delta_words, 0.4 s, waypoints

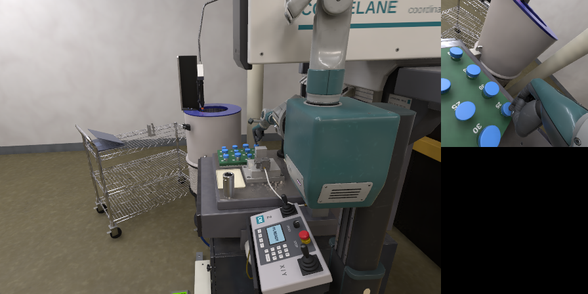R 205 536 1452, -1 100 2, -33 -2 94, 0, tips 21 44 80, 18 45 123, 6 43 74, -10 40 66, -22 39 60. Base. Camera 610, -1 36 93, 100 3 0

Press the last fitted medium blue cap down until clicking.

R right 3 down 14 near 3 tipnear 1t501501500i499505502m500500500r500500500l500500500 B500500500
